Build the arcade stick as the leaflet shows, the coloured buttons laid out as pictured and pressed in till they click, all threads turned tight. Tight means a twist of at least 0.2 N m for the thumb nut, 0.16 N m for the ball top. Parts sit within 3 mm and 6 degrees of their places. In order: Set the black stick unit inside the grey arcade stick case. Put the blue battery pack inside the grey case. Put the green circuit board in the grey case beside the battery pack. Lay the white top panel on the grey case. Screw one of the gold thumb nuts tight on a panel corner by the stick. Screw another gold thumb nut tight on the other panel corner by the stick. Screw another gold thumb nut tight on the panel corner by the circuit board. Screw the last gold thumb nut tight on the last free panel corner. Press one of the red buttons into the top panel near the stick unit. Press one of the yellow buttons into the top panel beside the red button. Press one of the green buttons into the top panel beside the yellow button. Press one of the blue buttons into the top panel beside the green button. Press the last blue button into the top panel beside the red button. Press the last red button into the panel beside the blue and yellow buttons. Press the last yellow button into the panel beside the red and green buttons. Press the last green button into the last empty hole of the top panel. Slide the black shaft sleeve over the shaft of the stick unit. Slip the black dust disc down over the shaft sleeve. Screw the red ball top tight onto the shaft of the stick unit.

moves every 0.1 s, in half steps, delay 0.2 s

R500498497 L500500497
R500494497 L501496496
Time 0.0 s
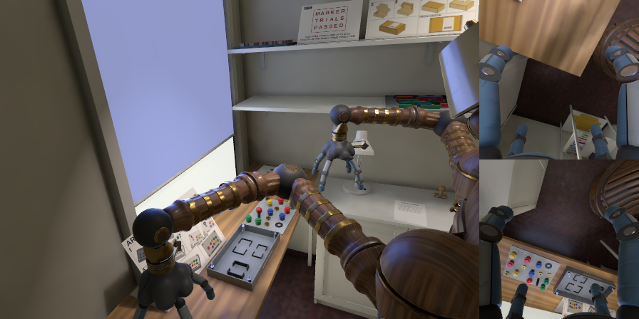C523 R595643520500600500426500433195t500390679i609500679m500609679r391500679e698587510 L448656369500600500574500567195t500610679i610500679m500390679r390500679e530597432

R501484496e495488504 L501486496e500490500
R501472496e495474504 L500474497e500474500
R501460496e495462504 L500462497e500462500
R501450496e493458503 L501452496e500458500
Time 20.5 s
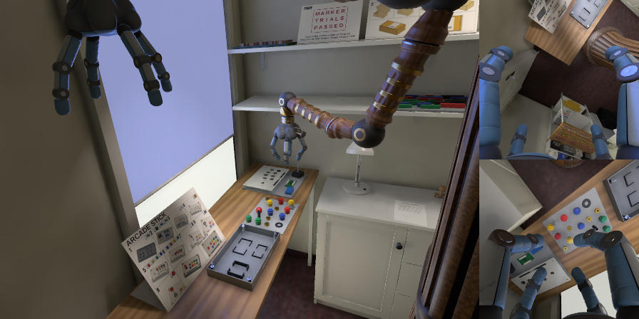C523 R549636573500600500403500526075t500452679i547500679m500547679r453500679e608582488 L439518390500600500561500579195t500610679i610500679m500390679r390500679e509459466

B541469524
B538472523
B536474522
B533475520
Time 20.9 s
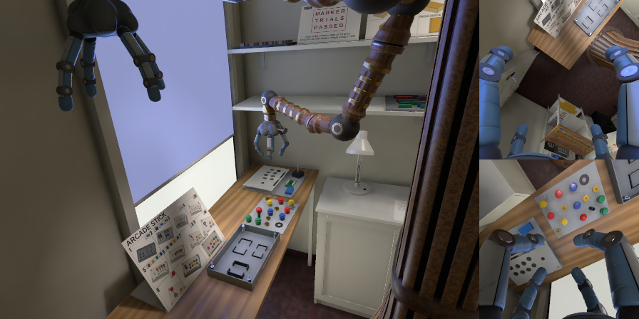C523 R529636589500600500402500518075t500452679i547500679m500547679r453500679e595582509 L435518399500600500555500584195t500610679i610500679m500390679r390500679e498459480

B529478518
B525481515
B521484512
B516488510
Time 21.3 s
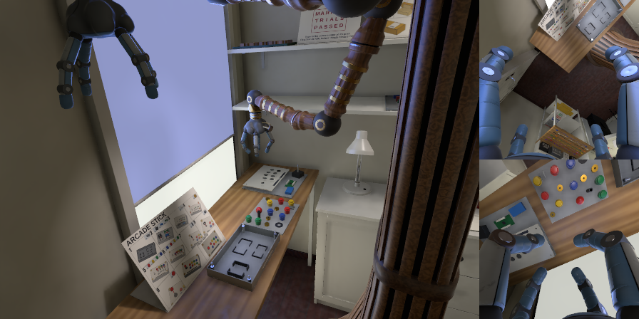C523 R513636601500600500401500512075t500452679i547500679m500547679r453500679e584582525 L430518405500600500550500587195t500610679i610500679m500390679r390500679e489459490

B511492507
B506495504
hold
hold
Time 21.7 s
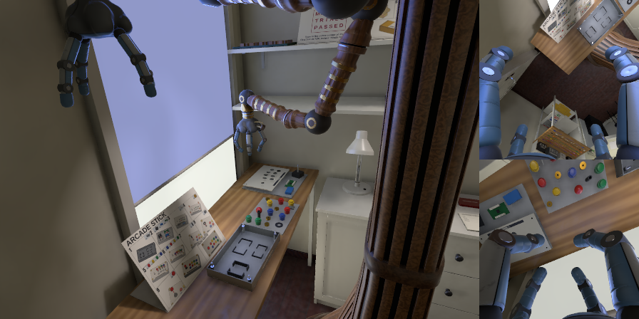C523 R505636607500600500400500509075t500452679i547500679m500547679r453500679e578582532 L428518408500600500547500588195t500610679i610500679m500390679r390500679e484459494

hold
hold
hold
hold
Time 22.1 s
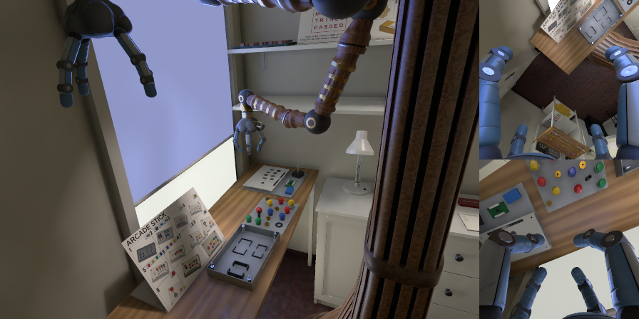C523 R504636606500600500400500509075t500452679i547500679m500547679r453500679e577582533 L428518407500600500547500588195t500610679i610500679m500390679r390500679e484459495

hold
hold
hold
hold
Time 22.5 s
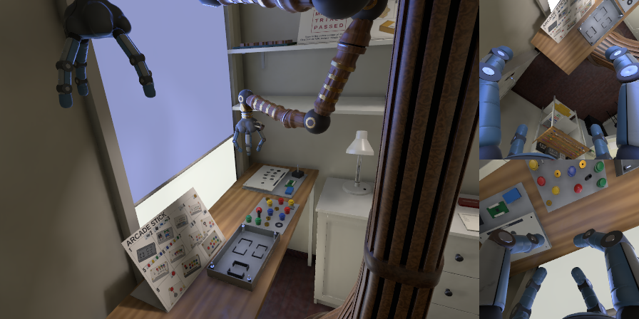C523 R504636607500600500400500509075t500452679i547500679m500547679r453500679e577582533 L428519408500600500547500588195t500610679i610500679m500390679r390500679e483459495

R503502498 L503504498
R502512499e491510504 L502514499e499518498
R502524499e491524504 L502524499e499530498
R502534499e492534503 L502534499e499540498
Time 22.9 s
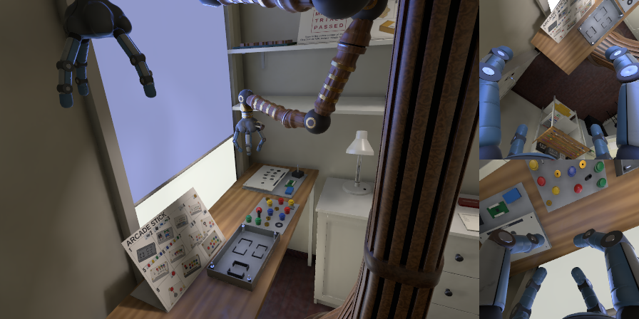C523 R504636607500600500400500509075t500452679i547500679m500547679r453500679e577582533 L428519408500600500547500588195t500610679i610500679m500390679r390500679e484459495

R500542500e492536503 L502542499e497546499
R502548499e495538503 L503550498e497550499
R502546496e495538503 L502546496e497548499
R503540498e494538502 L503540498e499544498
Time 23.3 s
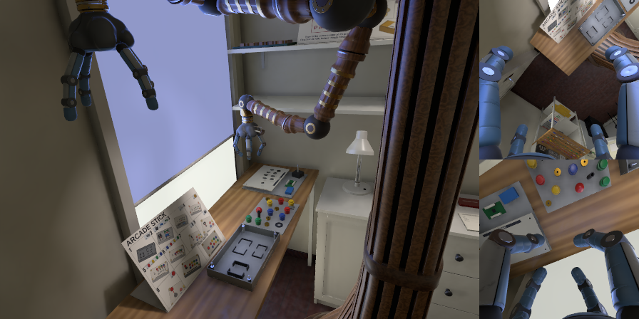C523 R504644607500600500400500509075t500452679i547500679m500547679r453500679e577589533 L428526408500600500547500588195t500610679i610500679m500390679r390500679e484467495

R503538498e492538503 L503538498e500544500
R503538498e492538503 L503540498e500544500
R502538499e492538503 L503538498e499542498
R502538499e492538503 L503538498e499544498
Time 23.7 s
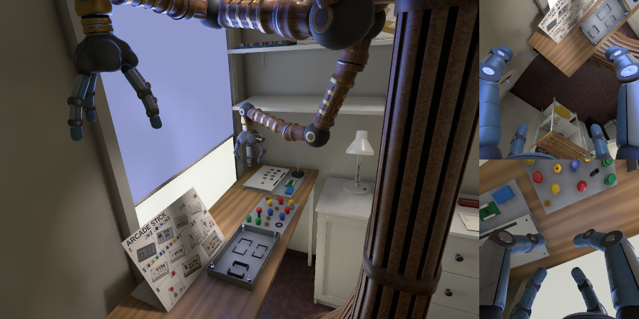C523 R504654607500600500400500509075t500452679i547500679m500547679r453500679e577598533 L428536408500600500547500588195t500610679i610500679m500390679r390500679e483476495

R502540499e493538504 L502540499e497546499
R502538499e493538504 L502538499e499544498
R502536499e492538503 L503538498e499542498
R501540497e492538503 L503540498e499544498
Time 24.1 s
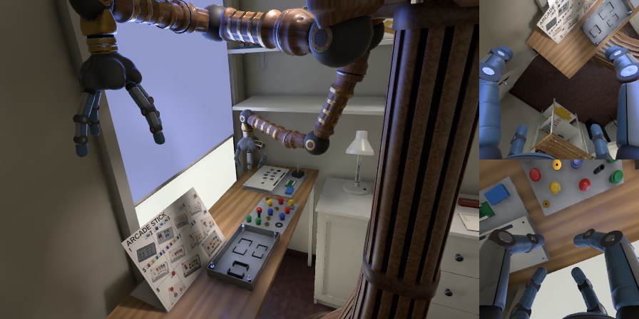C523 R504663607500600500400500509075t500452679i547500679m500547679r453500679e577607533 L428545408500600500547500588195t500610679i610500679m500390679r390500679e483485495

R502540496e492538503 L503540498e499544498
R503538498e492538503 L502540496e499544498
R502536499e492538503 L502538496e499544498
R502538499e492538503 L502538499e500544500
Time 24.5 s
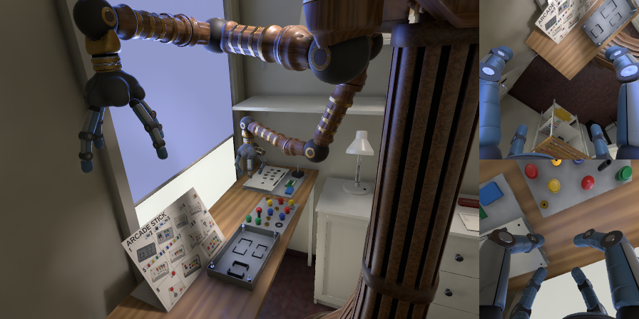C523 R504672607500600500400500509075t500452679i547500679m500547679r453500679e577616533 L428554408500600500547500588195t500610679i610500679m500390679r390500679e483494495

R502538499e493538504 L502538499e500544500
R502532499e493538504 L503534498e500540500
R502522499e491532504 L503522498e499532498
R502510499e492516503 L503510498
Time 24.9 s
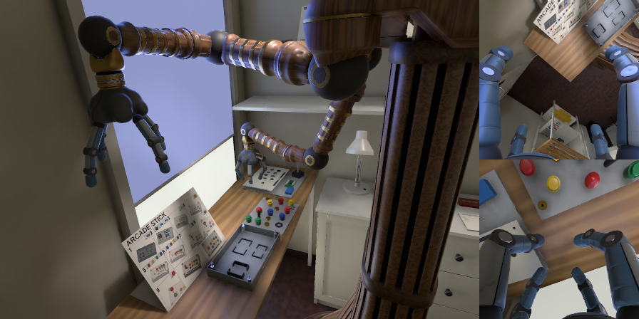C523 R504681607500600500400500509075t500452679i547500679m500547679r453500679e577625533 L428563408500600500547500588195t500610679i610500679m500390679r390500679e483503495

hold
hold
hold
hold
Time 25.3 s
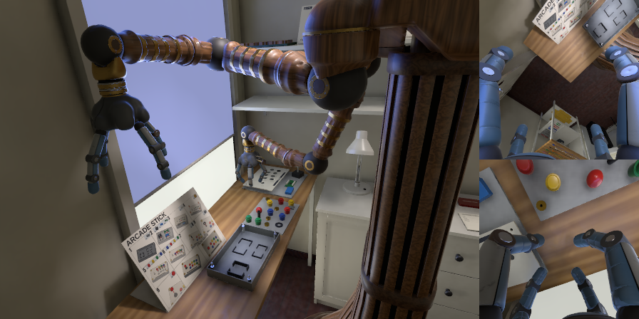C523 R504684607500600500400500509075t500452679i547500679m500547679r453500679e577630533 L428566408500600500547500588195t500610679i610500679m500390679r390500679e483507495

R503498501
R506488508500502500500
R510478522500504500500
R518486548500508500500
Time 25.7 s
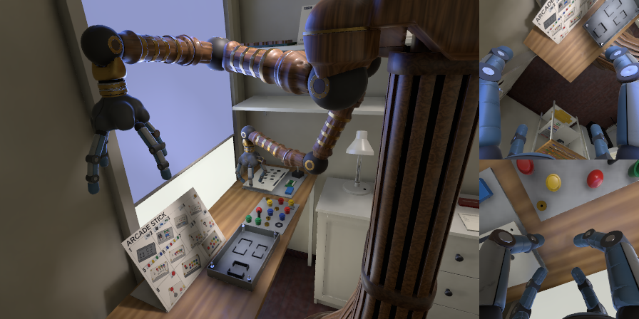C523 R504684607500600500400500509075t500452679i547500679m500547679r453500679e577629533 L428566408500600500547500588195t500610679i610500679m500390679r390500679e483507495

R530500572500514500500
R535508587500516500500
R537508593500516500500
R538508595501516502500
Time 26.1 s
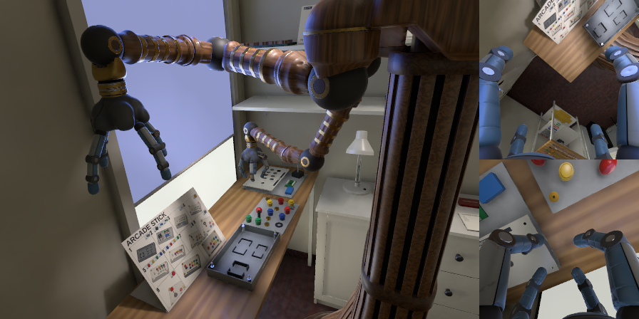C523 R509682619500600499401500517075t500452679i547500679m500547679r453500679e574628538 L428566408500600500547500588195t500610679i610500679m500390679r390500679e483507495

R538508595503518501500
R538508595503518501500
R539506592503518501500
R548506588502518499500
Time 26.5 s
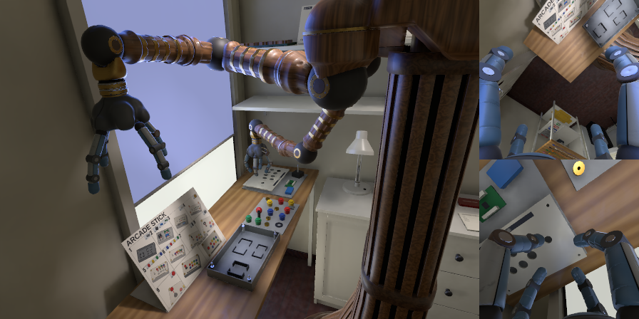C523 R517684641500600499404500529075t500452679i547500679m500547679r453500679e569623548 L428566408500600500547500588195t500610679i610500679m500390679r390500679e483507495

R558506579502518499500
R577508559504518499500e505488533
R590508540504518499500
R599508522503518501500
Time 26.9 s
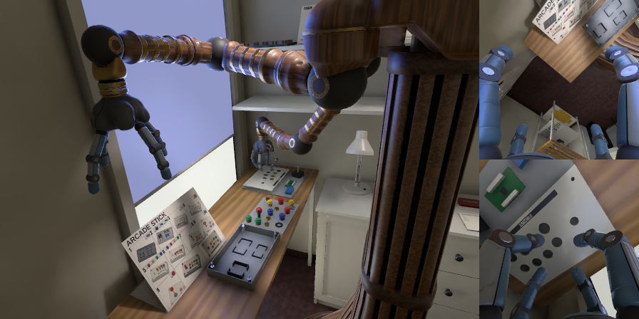C523 R528686659500600498409501542075t500452679i547500679m500547679r453500679e566616562 L428566408500600500547500588195t500610679i610500679m500390679r390500679e483507495

R604506514503518501500
R603508510502518499500
R602508511502518499500
R601508513502516499500
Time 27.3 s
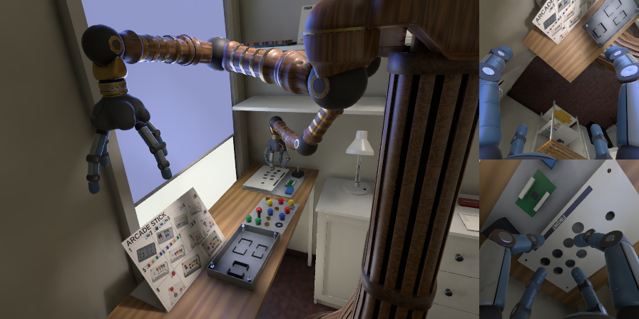C523 R550689665499600500416500554075t500452679i547500679m500547679r453500679e573619563 L428566408500600500547500588195t500610679i610500679m500390679r390500679e483507495

R602510511499516498500
R596506510499516498500
R583506509502514499500
R557516505502510499500
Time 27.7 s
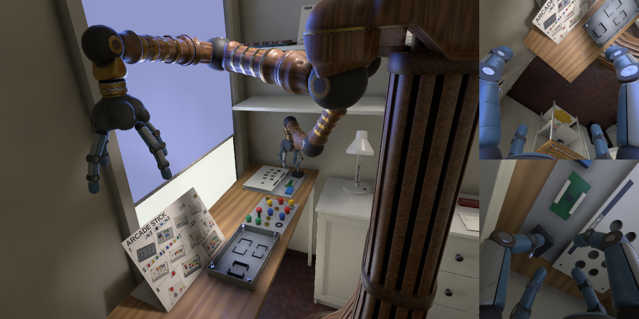C523 R572691667500600500423500564075t500452679i547500679m500547679r453500679e580621563 L428566408500600500547500588195t500610679i610500679m500390679r390500679e483507495

R530524499
R511516498500502500500
hold
hold
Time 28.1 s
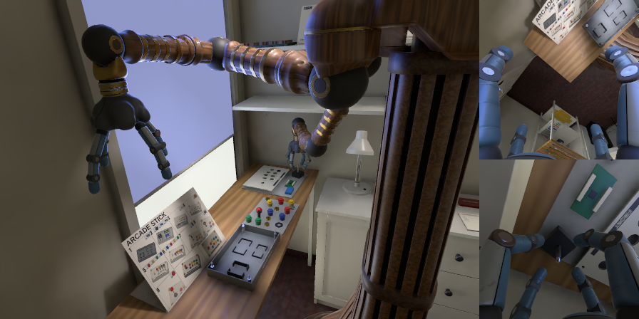C523 R583695669500600500427500569075t500452679i547500679m500547679r453500679e584622564 L428566408500600500547500588195t500610679i610500679m500390679r390500679e483507495

hold
hold
hold
R503512498
R505528497502498499500
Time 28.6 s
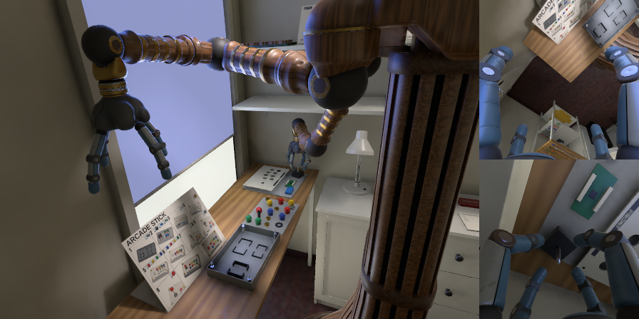C523 R583695669500600500428500569075t500452679i547500679m500547679r453500679e584622564 L428566408500600500547500588195t500610679i610500679m500390679r390500679e483507495

R504534495
R502530496500498500500
R501526497
R501522497
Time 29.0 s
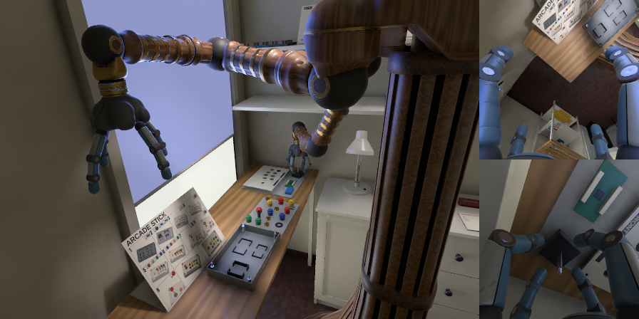C523 R583702668500600500427500568075t500452679i547500679m500547679r453500679e585622564 L428566408500600500547500588195t500610679i610500679m500390679r390500679e483507495

R501514494
hold
hold
Rt500504500i497500500m500497500r503500500
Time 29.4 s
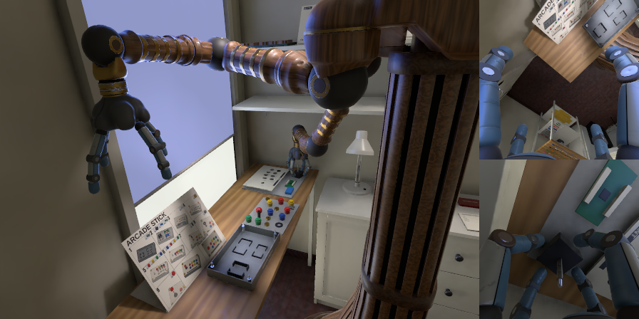C523 R583706668500600500427500568075t500452679i547500679m500547679r453500679e585622565 L428566408500600500547500588195t500610679i610500679m500390679r390500679e483507495

Rt500506500i495500500m500495500r505500500
Rt500506500i495500500m500495500r505500500
Rt500506500i495500500m500495500r505500500
Rt500506500i495500500m500495500r505500500
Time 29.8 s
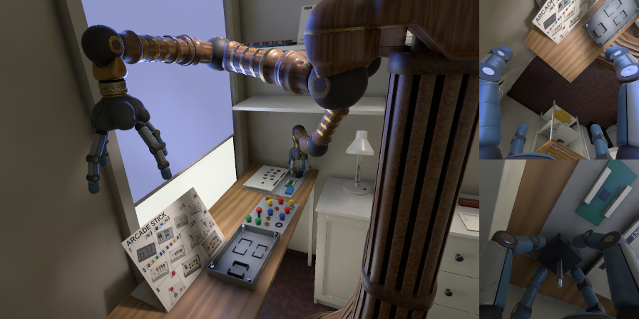C523 R583706668500600500427500568068t500457679i544500679m500544679r456500679e585622565 L428566408500600500547500588195t500610679i610500679m500390679r390500679e483507495

Rt500506500i495500500m500495500r505500500
Rt500506500i495500500m500498500r505500500
Rt500501500i495500500m500500499r502500500
Rt500504498i495500498m500494498r505500498
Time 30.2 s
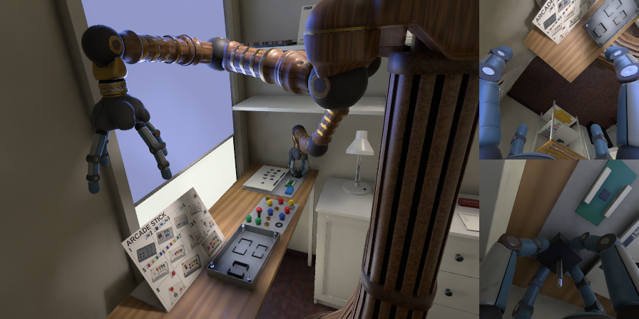C523 R583706668500600500427500568057t500463680i539500679m500540679r461500679e585622565 L428566408500600500547500588195t500610679i610500679m500390679r390500679e483507495

Rt500509496i489500495m500486495r512500495
Rt500513494i483500492m500480492r518500492
Rt500513494i482500492m500480492r518500492
Ri483500493
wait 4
R499494498
hold
hold
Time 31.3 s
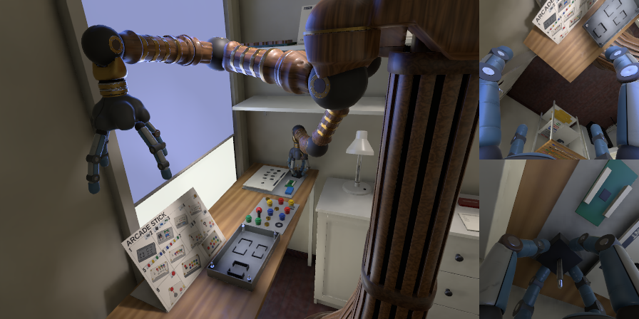C523 R583706668500600500427500568054t500465679i537500678m500539679r463500678e585622565 L428566408500600500547500588195t500610679i610500679m500390679r390500679e483507495

hold
R502476496
R498454494
R483436485
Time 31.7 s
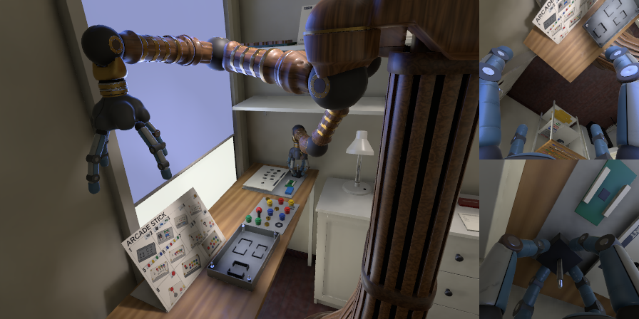C523 R583705668500600500427500568054t500465679i537500678m500539679r463500678e585622565 L428566408500600500547500588195t500610679i610500679m500390679r390500679e483507495

R466430472500498500500e479504480
R444448456
R423474441498496501500
R415490435497496499500
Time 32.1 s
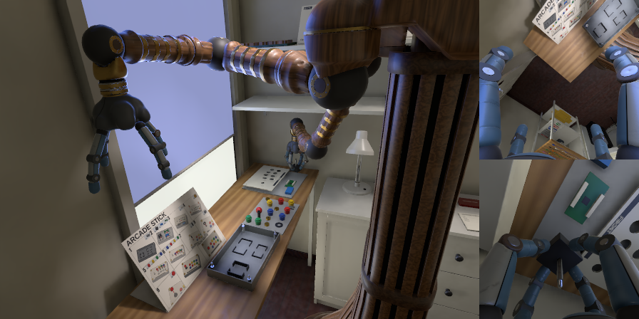C523 R578692665500600501426499567054t500465679i537500678m500539679r463500678e584623561 L428566408500600500547500588195t500610679i610500679m500390679r390500679e483507495

R413496436499496498500
R413498436498496501500
R415500435498496501500
R416498434498496501500
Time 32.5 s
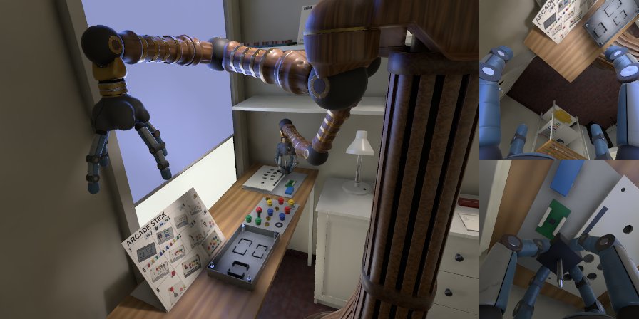C523 R559691652501600501424500565054t500465679i537500678m500539679r463500678e582627551 L428566408500600500547500588195t500610679i610500679m500390679r390500679e483507495

R417498431498496501500
R417498431
R420498429498496501500
R422496428
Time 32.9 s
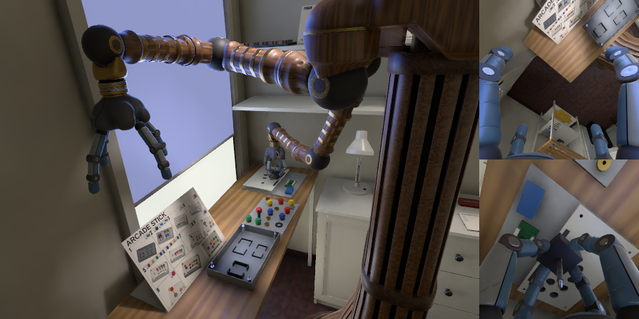C523 R540691638501600500423500563054t500465679i537500678m500539679r463500678e582629543 L428566408500600500547500588195t500610679i610500679m500390679r390500679e484507495

R423496426499496503500
R425498422
R427498421500496500500
R429496420500494500500
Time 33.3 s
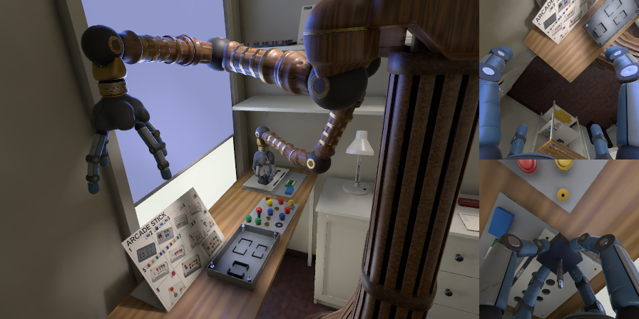C523 R522691622500600500421500561054t500465679i537500678m500539679r463500678e581630536 L428566408500600500547500588195t500610679i610500679m500390679r390500679e483507495

R430498419498496501500
R434498417498496501500
R437496415498496501500
R442496414498496501500
